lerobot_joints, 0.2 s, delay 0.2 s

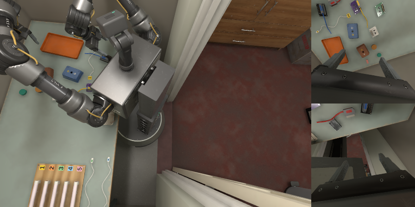R joints 134 5 -100 122 -69 65 -5, 277 -104 279, -40 -33 -85, 51 -85 9, 90. L joints 142 4 -133 77 -74 60 143, 542 156 358, -5 3 -100, 10 99 3, 102. Torso joints 655. Base. Camera -220 316 1142, 8 -30 -95, -86 -50 8
{"right_j1.pos": 134.2, "right_j2.pos": 5.2, "right_j3.pos": -100.4, "right_j4.pos": 121.7, "right_j5.pos": -69.2, "right_j6.pos": 64.8, "right_j7.pos": -5.4, "right_grip.pos": 82, "left_j1.pos": 141.8, "left_j2.pos": 4.2, "left_j3.pos": -133.3, "left_j4.pos": 76.7, "left_j5.pos": -74.4, "left_j6.pos": 59.9, "left_j7.pos": 142.6, "left_grip.pos": 93, "t1.pos": 654.8, "forward.pos": 0.0, "left.pos": 0.0, "turn_left.pos": 0.0}

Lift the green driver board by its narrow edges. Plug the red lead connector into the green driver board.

{"right_j1.pos": 126.3, "right_j2.pos": 3.4, "right_j3.pos": -104.4, "right_j4.pos": 120.9, "right_j5.pos": -66.8, "right_j6.pos": 55.5, "right_j7.pos": -3.7, "right_grip.pos": 65, "left_j1.pos": 138.4, "left_j2.pos": 13.5, "left_j3.pos": -128.3, "left_j4.pos": 100.0, "left_j5.pos": -69.8, "left_j6.pos": 49.1, "left_j7.pos": 144.3, "left_grip.pos": 85, "t1.pos": 654.5, "forward.pos": 0.0, "left.pos": 0.0, "turn_left.pos": 0.0}
